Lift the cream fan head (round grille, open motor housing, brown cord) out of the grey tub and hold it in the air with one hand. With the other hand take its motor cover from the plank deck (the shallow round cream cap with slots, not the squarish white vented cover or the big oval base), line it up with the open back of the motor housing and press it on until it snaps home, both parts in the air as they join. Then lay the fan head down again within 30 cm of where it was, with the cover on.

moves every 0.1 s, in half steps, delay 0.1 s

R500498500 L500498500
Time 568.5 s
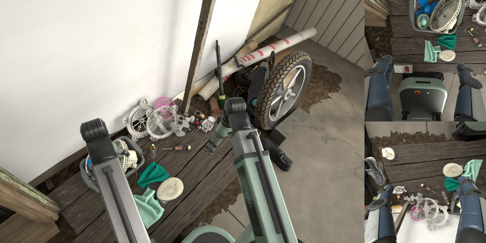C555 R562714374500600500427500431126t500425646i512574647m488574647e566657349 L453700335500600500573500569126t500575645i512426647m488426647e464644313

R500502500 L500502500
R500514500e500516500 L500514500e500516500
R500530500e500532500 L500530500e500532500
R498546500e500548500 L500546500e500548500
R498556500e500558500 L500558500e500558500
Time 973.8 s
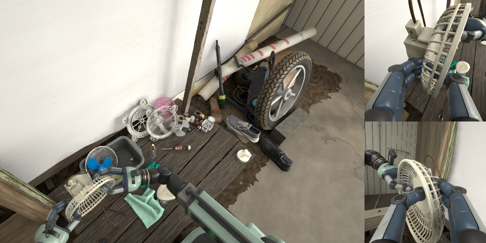C555 R446699318407474474477485596000t500507638i512517649m488516649e521711317 L426705301515539591595520475000t500508644i512495645m488494646e439685236

R498502500484494515500 L507484497483494510500
R498504500479492520500 L509480496478492515500
R496506499475490521500 L511476496473492518500
R496506499472488522500 L513476497471490520500
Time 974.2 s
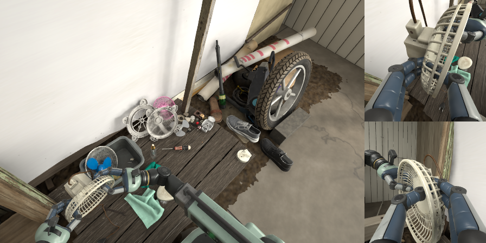C555 R446700318411463474474494596000t500507638i512517649m488516649e518718318 L427702300507550586594525478000t500508644i512495645m488494646e444678237

R495506497470488524500 L513474499469490519500
R495508497470488524500 L515474499469488519500
R493508494472486524500 L515476499471488520500
R492508492472486524500 L516476500471490520500i500525486m500528482
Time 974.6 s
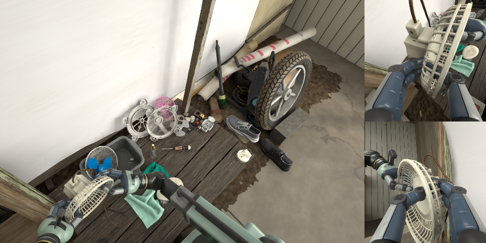C555 R446701318419447476467507594000t500507638i512517649m488517649e514727317 L428698299494565576592533479000t500508644i512495645m488494646e452668241

R490508491472488524500 L516478502471490520500
R490508490470488522500 L518478504469490519500
R488506489472488522500 L517480506469488519500
R489506487472488522500 L517480506469488519500
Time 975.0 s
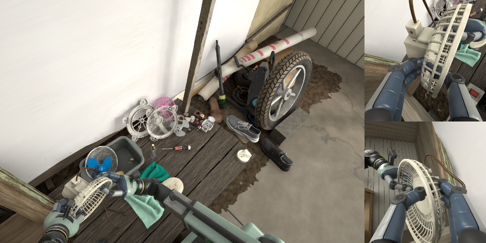C555 R445703318428433481459519589000t500507638i512518649m488517649e508736315 L430695298480576562589540479000t500508644i512495645m488494646e460660247

R487506487472488522500 L517482506471490520500
R487504487475488521500 L517484506473490518500
R489502487479490518500 L515486507478492513500
R491498488485494513500 L513490507484494509500
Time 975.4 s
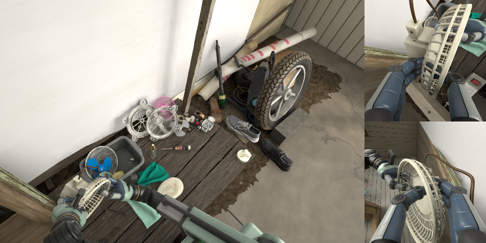C555 R444705316438423488450527582000t500506638i512518649m488517649e502743311 L432692298467582547585547479000t500508644i512495645m488494646e467654254

R492494490492496508500 L509496506491498504500
hold
hold
hold
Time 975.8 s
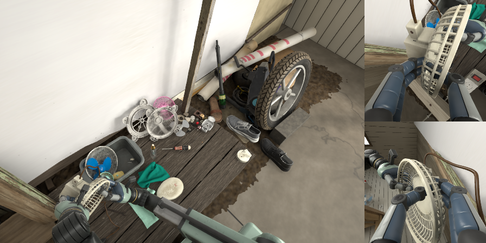C555 R444706316440420490448529580000t500507637i512518649m488517649e500744310 L432691298464582544585548478000t500508644i512495645m488494646e468653256

R495492495
R495496495502500500500t500511494i500482493m500481493
Rt500501500i500500501m500500501 Li500524487m500529481
Rt500499500i500502500m500502500
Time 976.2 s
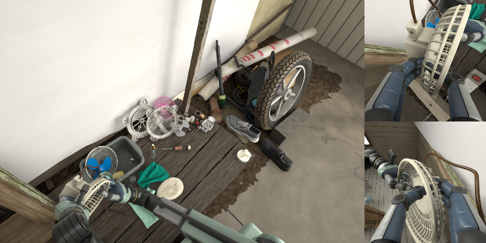C555 R444706316440421490448529580000t500506638i512520650m488518649e500744310 L432691298464583544585548478000t500508644i512495645m488494646e468654256

R497494495500500500500t500496500i500503499m500503499
R499496498t500483503i500506497m500508498
Rt500469505i500516496m500518497
Rt500472505i500513497m500511498
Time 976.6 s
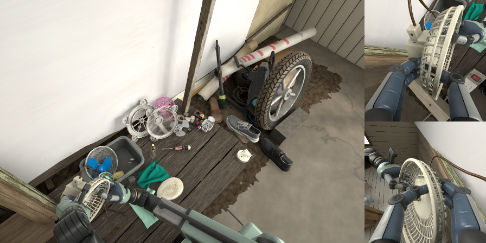C555 R443705315440421490448529580019t500491641i512527648m488526648e500744310 L433692299465583543585548477000t500508644i512495647m488495645e468654257

Rt500481504i500505499m500503499 Li500525485m500527483
Ri500497500
Rt500496501
Rt500498501
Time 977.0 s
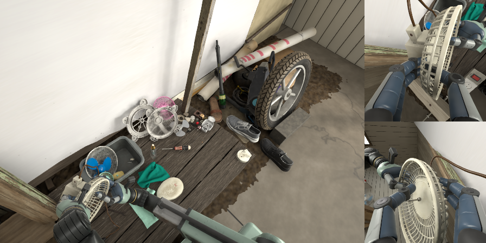C555 R443705315440421490448529580042t500472645i512531647m488530647e500744310 L433692299465583543585548477000t500508644i512495647m488495645e468654257

Ri500498500m500499500
hold
hold
hold
